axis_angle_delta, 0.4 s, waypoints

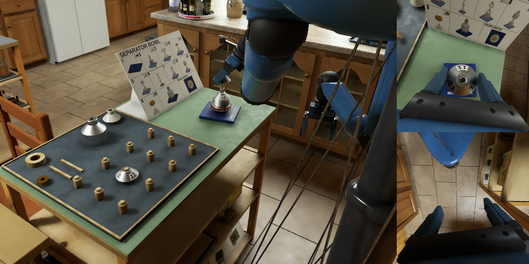R 360 -303 878, -2 1 -100, 75 66 -1, 94. L 665 -28 1054, 45 33 -83, 59 -81 -1, 69. Base. Camera -429 647 1579, 75 -40 -53, -45 -89 2

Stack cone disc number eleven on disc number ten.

right position: 0.0 0.0 0.0; rotation: -1.00 -0.06 0.02 0.3
left position: 0.1 -0.3 0.0; rotation: -0.92 -0.28 -0.28 0.3; gripper: 6.1
base: 0.0 0.1 0.0
